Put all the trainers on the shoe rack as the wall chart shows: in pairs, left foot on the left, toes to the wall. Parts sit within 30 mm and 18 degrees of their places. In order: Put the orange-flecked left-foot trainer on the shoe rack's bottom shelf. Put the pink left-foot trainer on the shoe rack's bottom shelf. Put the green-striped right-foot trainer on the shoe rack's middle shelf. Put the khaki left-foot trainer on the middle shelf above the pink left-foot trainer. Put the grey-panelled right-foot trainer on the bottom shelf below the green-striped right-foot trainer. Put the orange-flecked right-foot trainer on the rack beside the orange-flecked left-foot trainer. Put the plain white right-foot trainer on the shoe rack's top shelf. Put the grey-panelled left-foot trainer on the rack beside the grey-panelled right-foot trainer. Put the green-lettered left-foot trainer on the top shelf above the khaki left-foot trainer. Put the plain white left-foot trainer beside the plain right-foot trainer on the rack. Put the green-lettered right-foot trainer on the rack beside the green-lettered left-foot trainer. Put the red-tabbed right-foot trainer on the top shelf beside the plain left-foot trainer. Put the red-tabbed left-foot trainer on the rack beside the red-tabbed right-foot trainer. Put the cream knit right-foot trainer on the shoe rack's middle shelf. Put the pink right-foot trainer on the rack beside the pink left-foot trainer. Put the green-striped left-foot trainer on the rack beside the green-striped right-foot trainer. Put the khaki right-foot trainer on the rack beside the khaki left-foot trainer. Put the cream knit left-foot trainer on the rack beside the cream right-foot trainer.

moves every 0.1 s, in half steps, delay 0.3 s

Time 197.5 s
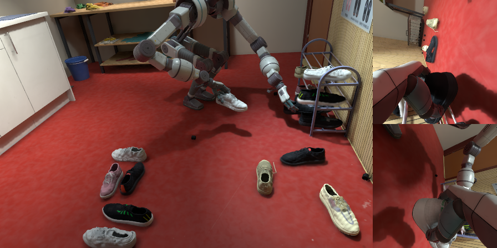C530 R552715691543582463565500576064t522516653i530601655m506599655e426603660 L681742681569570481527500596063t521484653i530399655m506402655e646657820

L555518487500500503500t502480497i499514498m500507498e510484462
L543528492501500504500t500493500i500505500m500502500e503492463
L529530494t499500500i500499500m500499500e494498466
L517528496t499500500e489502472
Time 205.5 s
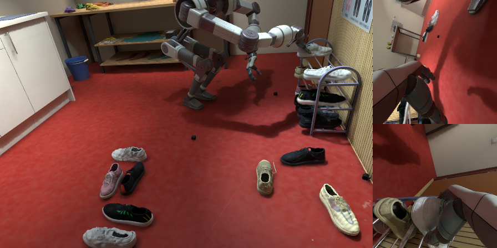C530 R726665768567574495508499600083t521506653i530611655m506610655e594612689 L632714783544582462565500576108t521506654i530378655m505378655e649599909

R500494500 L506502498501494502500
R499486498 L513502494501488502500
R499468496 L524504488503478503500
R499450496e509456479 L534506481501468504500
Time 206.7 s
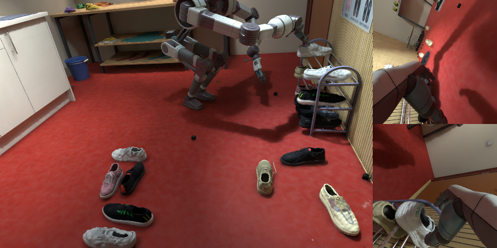C530 R720645768567574495508499600084t521506653i530610654m506611655e594600680 L646718778549586488523500597108t521506654i530378655m505378655e646611907

R395500516501504502500t501495500i500505500m500505500 L528508492500460506500
R407506506500508503500t500492500i500508500m500508500 L526508493500462506500
R430514483501518504500t500489500i500510500m500510500 L525506495498462504500
R453522461502526506500i500507500 L521506497498460504500
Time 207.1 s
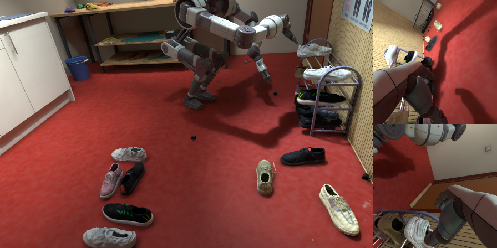C530 R698643772567574495509499600085t521505653i530611654m506611655e585601669 L652719777546589502495500600108t521506654i530378655m505378655e644618904

R470530444501534507500 L519508497498460504500
R478532434501538507500 L516508497498462504500e485540479
R478534432502538506500 L514506498498462504500
R477534430502538506500 L516504497498462504500
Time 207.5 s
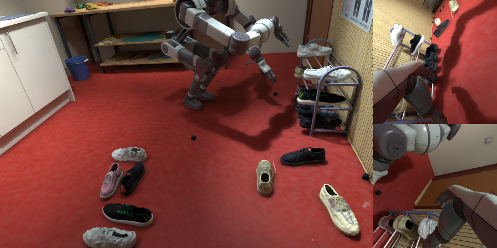C530 R684646767564576486523499597107t521494653i530622654m506621655e575608663 L657721776540591514467500594108t521506654i530378655m505378655e641627901

R476534431502540506500e457540492 L511506498497462505500
R475532431502540506500 L510508499495462504500
R473532431502538506500 L507506499495460504500
R471534433502538506500 L506506498497460503500
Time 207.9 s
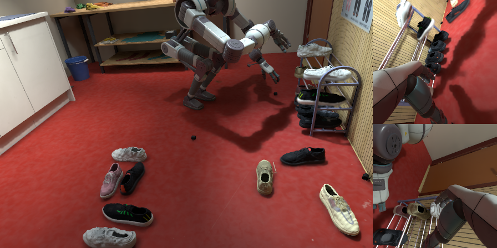C530 R679653752554579471549499587108t521493653i530622654m506622655e565618661 L660722776531592522442500582108t521506654i530378655m505378655e637635896

R470534431504540505500 L503508497497462503500e477542473
R470532431504540505500 L502508499495462504500e478538471
R468534432504540505500 L500506497494462502500e474540472
R467532434504538505500 L499506498496462501500
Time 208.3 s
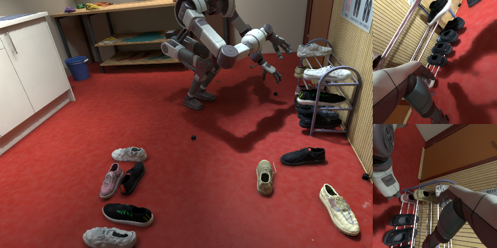C530 R673660737540582459572499569108t521493653i530622654m506622655e556626660 L661724776521594527421500561108t521506654i530378655m505378655e632644892

R464534433504538505500e459524498 L497506497496462501500
R465532435504538502500e459522498 L497504497496462501500
R465532435504540502500e460524500 L495504497496462501500
R462532435505540503500e462524501 L493506495494460500500
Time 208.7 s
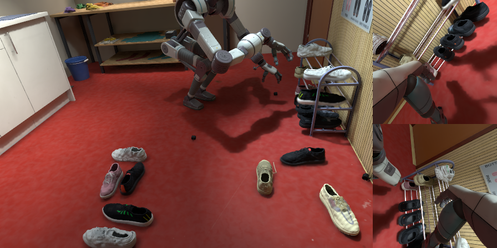C530 R665667722525585453589499546108t521493653i530622654m506622655e546633659 L661725776511596527407500537108t521506654i530378655m505378655e626652886

R461532436505538503500e460522503 L492506494494460500500
R461532436506538500500e460522503 L492504494494462500500
R461532439506538500500e460520503 L489506493494462500500
R459534437506540500500e461520504 L489506493496462498500
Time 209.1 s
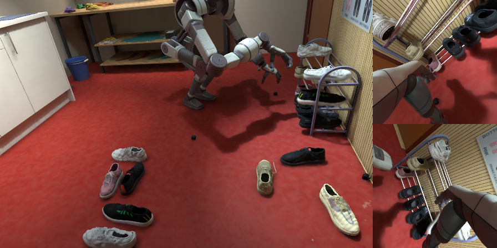C530 R657674708510587452598500519108t521493653i530622654m506622655e538638659 L660726775502597524400500509108t521506654i530378655m505378655e619660879

R459532440506540500500e463518506 L488504492496462498500
R458532441504538499500e464518504 L487504490496462498500
R458532441504538499500e464516504 L484506490496462498500
R458532441504538499500e464516504 L484504490495462497500
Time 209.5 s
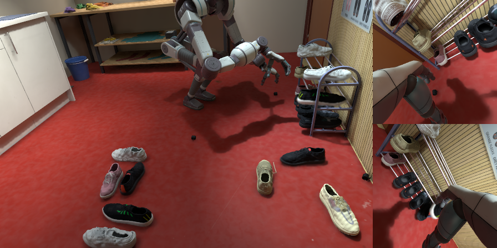C530 R647681695496590456600499490108t521493653i530622654m506622655e529642659 L657727773496598520402500481108t521506654i530378655m505378655e612668872

R456532443504538499500e464514507 L482504489495462497500
R456530443504538499500e464514507 L484504487496462495500
R456532446506538498500e465514509 L483504486496462495500e450528445
R455532444506540498500e467514507 L483508486497464497500e416536433
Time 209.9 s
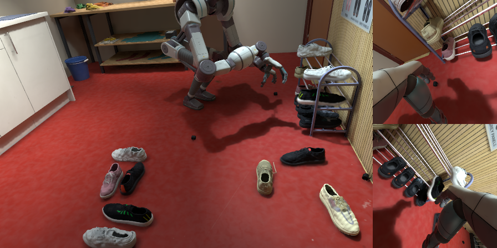C530 R638687683486592462593499463108t521493653i530622654m506622655e520646660 L654728771493599514411500454108t521506654i530378655m505378655e603674863

R455532444505540496500e467514507 L482522489497470497500e406532433
R454530447503538497500e468512509 L485534492499478496500e431520451
R456530448503538497500e469512510 L492538497500488497500
R454532450503538495500e469512510 L499532498
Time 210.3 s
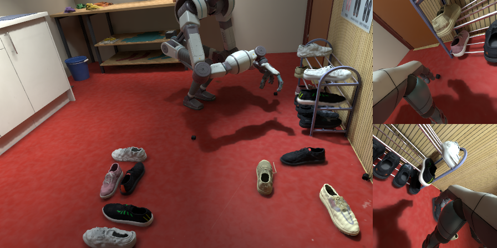C530 R628694671478594472579500438108t521493653i530622654m506622655e513649662 L651729768491599508427499432108t521506654i530378655m505378655e591680851

R454532450503538495500e471512509 L500518500500498500500
R454532450502538496500e472512511
R456530451502538496500e476510512
R455530454500538494500e476510512
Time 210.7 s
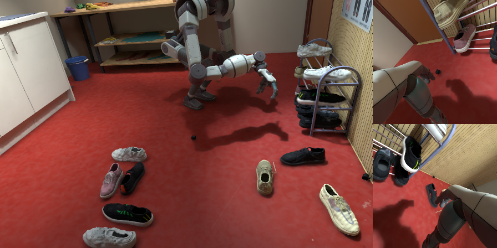C530 R618701661475595482558500419108t521493653i530622654m506622655e506652664 L649737767492599507433500426108t521506654i530378655m505378655e582683845

R455530454500538494500e476512512
R455530454502540493500e479512513
R455532454502540493500
R455530454500538494500
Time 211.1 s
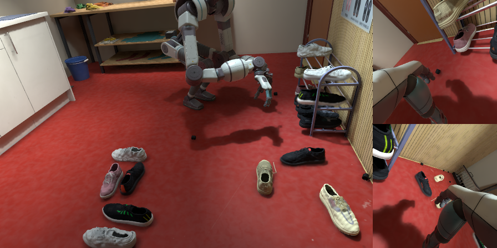C530 R608708650475597492530500405108t521493653i530622654m506622655e498655667 L649737767492599507433500426108t521506654i530378655m505378655e581683844

R454530455499538496500
R457530456499538496500
R456532458499538496500e486508512
R456530458498538494500e488506510
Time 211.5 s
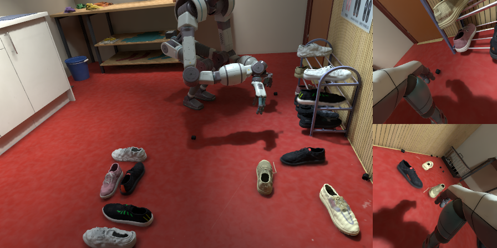C530 R599714642478598499505500400108t521493653i530622654m506622655e495657669 L649737767492599507433500426108t521506654i530378655m505378655e582683845

R456530458498538494500e489508512
R458530460498538494500
R458530460498538494500
R458530460496538495500
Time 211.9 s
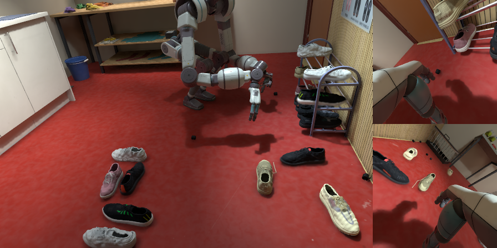C530 R590720633483598504476500403108t521493653i530622654m506622655e492659672 L649737767492599507433500426108t521506654i530378655m505378655e582683845

R460536463496534495500
R467544470496530495500
R477548480496520498500e506508510
R488544489497512500500
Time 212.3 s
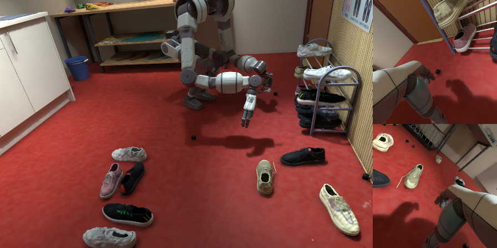C530 R582726624489599507450501413108t521493653i530622654m506622655e491661675 L649737767492599507433500426108t521506654i530378655m505378655e582683845

R496528495
R500514500
hold
hold
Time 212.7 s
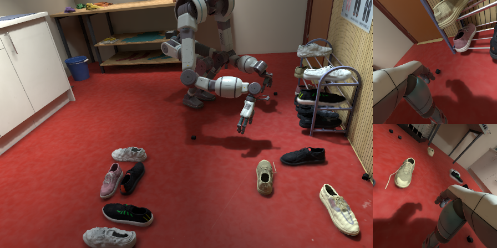C530 R578736620492599507439500421108t521493653i530622654m506622655e492663678 L649737767492599507433500426108t521506654i530378655m505378655e582683844

hold
B499499500
B496497502
B491493505
B485489508
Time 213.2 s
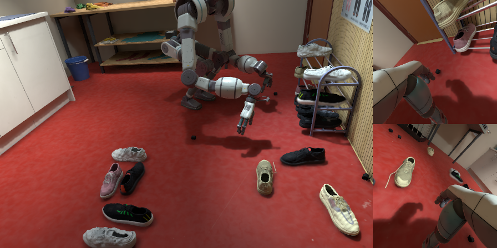C530 R578737620492599506439500421108t521493653i530622654m506622655e493664679 L649737767492599507433500426108t521506654i530378655m505378655e581683844

B480486511
B476483513
B472479515
B467476518
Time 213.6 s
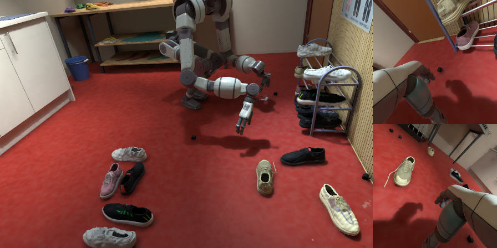C530 R575737622491599506441500420108t521493653i530622654m506622655e490664679 L644737770492599507434500424108t521506654i530378655m505378655e577683846

B463473520
B460470522
B457467523
B454465525
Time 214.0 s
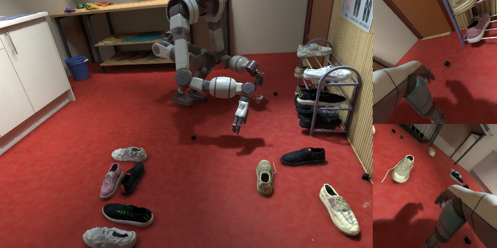C530 R569737627491599506445500417108t521493653i530622654m506622655e482664679 L631737778492599507438500421108t521506654i530378655m505378655e561683850

B451463527
B449462528
B447460529
B446459529
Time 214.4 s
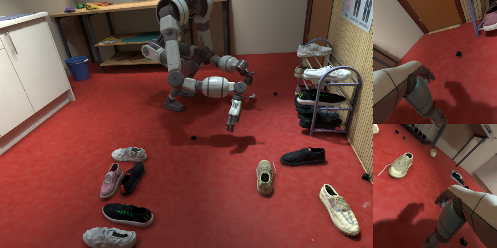C530 R559737633491599505451500413108t521493653i530622654m506622655e468664679 L610737788491599506444500417108t521506654i530378655m505378655e536683855

B445458530
B444458530
B445458531
B445459530
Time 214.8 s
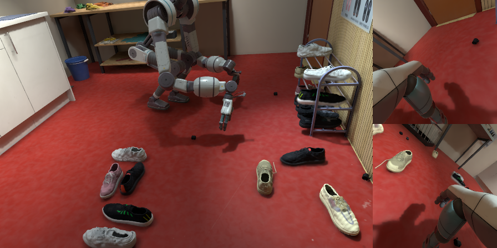C530 R546737640490599504458500409108t521493653i530622654m506622655e452664678 L583737798491599505451500413108t521506654i530378655m505378655e505683859

B446460530
B447461529
B450461528
B452463526
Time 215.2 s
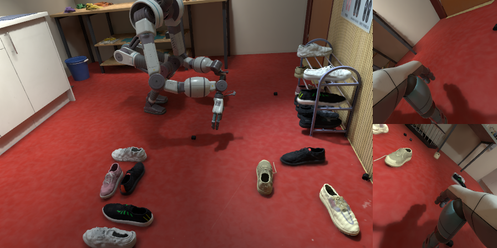C530 R532737645490599503466500406108t521493653i530622654m506622655e435664675 L555737807490599504459500409108t521506654i530378655m505378655e471683860

B454465525
B457468523
B460471521
B464474519
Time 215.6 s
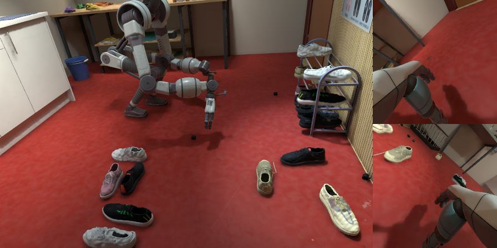C530 R519737649490599503474500403108t521493653i530622654m506622655e420664671 L529737812490599504467500406108t521506654i530378655m505378655e441683858

B468476518
R500500500 B472479516
B477483513
B481487510
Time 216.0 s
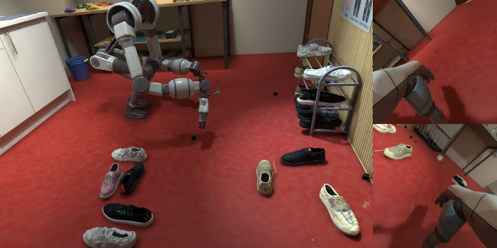C530 R508737652490599502481500402108t521493653i530622654m506622655e406664667 L507737815490599503473500404108t521506654i530378655m505378655e412683855

B486490507
B491494504
B496497502
hold
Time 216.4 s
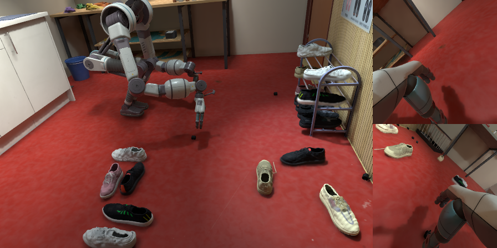C530 R503737653490599502484500401108t521493653i530622654m506622655e401664665 L497737816490599503476500403108t521506654i530378655m505378655e402683853

B500498500
B499496500
B498494500
B497492500
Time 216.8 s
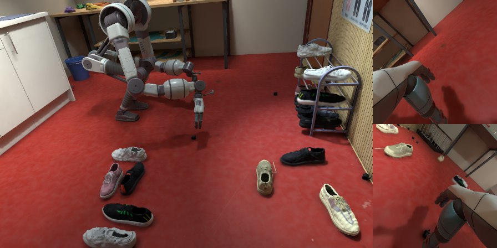C530 R502737653490599502484500401108t521493653i530622654m506622655e399664664 L495737816490599503476500403108t521506654i530378655m505378655e399683852

B496490500
B496489500
B496487500
B495486500
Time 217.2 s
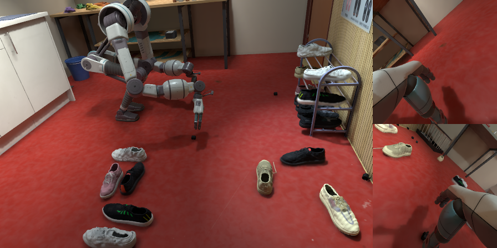C530 R500737651490599502484500401108t521493653i530622654m506622655e398664662 L494737814490599503476500403108t521506654i530378655m505378655e398683850

B494484500
B494482499
B494480499
B493479500
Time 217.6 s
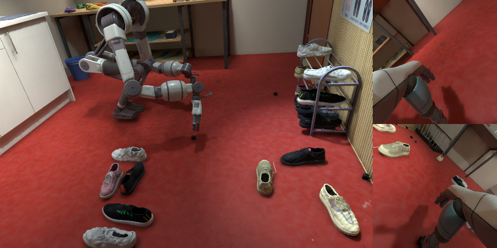C530 R497737646490599502484500401108t521493653i530622654m506622655e395664657 L490737809490599503476500403108t521506654i530378655m505378655e395683845

B492478500
B492477500
B492475500
B491473500
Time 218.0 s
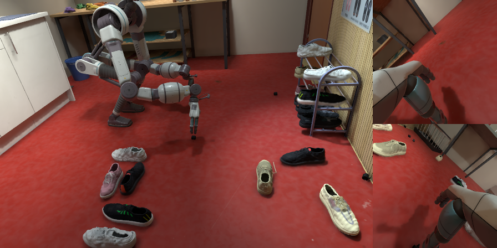C530 R492737638490599502484500401108t521493653i530622654m506622655e391664650 L486737801490599503476500403108t521506654i530378655m505378655e391683838

B490472500
B490470499
B490469499
B489468500
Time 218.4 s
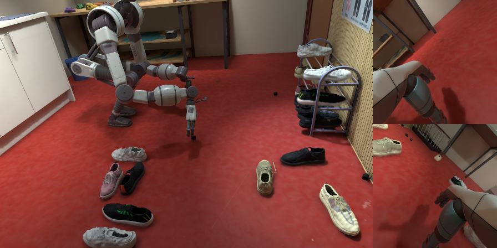C530 R487737628490599502484500401108t521493653i530622654m506622655e385664640 L480737791490599503476500403108t521506654i530378655m505378655e385683829

B488467500
B488466500
B488465499
B488464500
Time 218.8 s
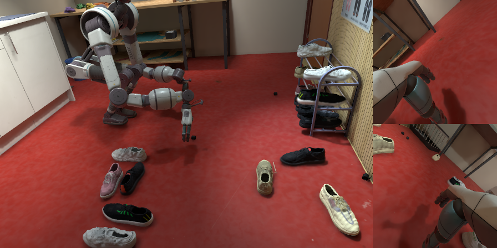C530 R479737616490599502484500401108t521493653i530622654m506622655e378664629 L473737779490599503476500403108t521506654i530378655m505378655e378683817

B488463500
B487462500
B487462499
B486461499
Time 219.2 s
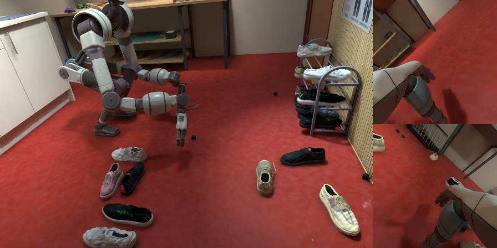C530 R471737602490599502484500401108t521493653i530622654m506622655e369664615 L465737765490599503476500403108t521506654i530378655m505378655e370683804

B486460500
B486459500
B486459500
B486459499
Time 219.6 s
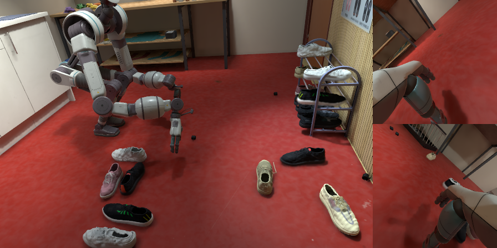C530 R462737587490599502484500401108t521493653i530622654m506622655e360664601 L456737750490599503476500403108t521506654i530378655m505378655e361683789

B486458499
B486458499
B486458500
B486458500
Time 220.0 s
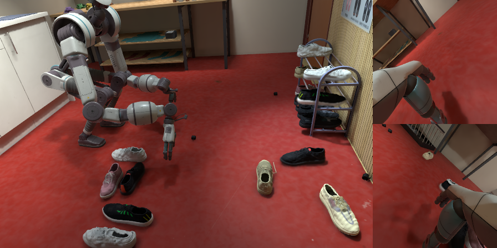C530 R452737571490599502484500401108t521493653i530622654m506622655e351664585 L446737735490599503476500403108t521506654i530378655m505378655e352683773

B485458500
B485457499
B486457499
B486458500
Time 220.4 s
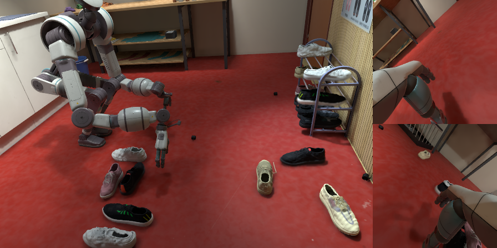C530 R442737555490599502483500401108t521493653i530622654m506622655e341664569 L437737718490599503476500403108t521506654i530378655m505378655e342683757

B486458500
B486459500
B486459499
B486459499
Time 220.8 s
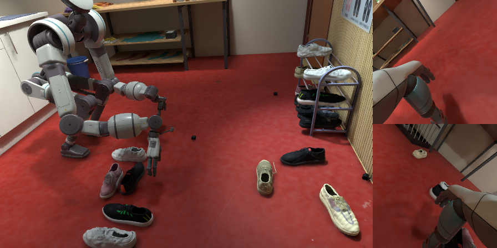C530 R432737539490599502483500401108t521493653i530622654m506622655e331664553 L427737702490599503476500403108t521506654i530378655m505378655e332683741

B486460500
B486460500
B487461500
B487462499
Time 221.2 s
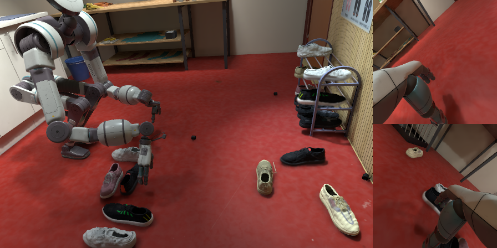C530 R422737523490599502483500401108t521493653i530622654m506622655e321664537 L417737686490599503475500403108t521506654i530378655m505378655e323683725

B487463499
B487464500
B488464500
B489465500
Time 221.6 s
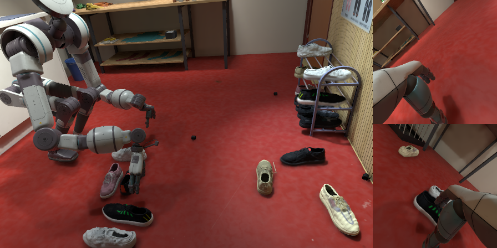C530 R413737508490599502483500401108t521493653i530622654m506622655e312664522 L408737671490599503475500403108t521506654i530378655m505378655e313683710

B489466499
B489468500
B489469500
B490470500
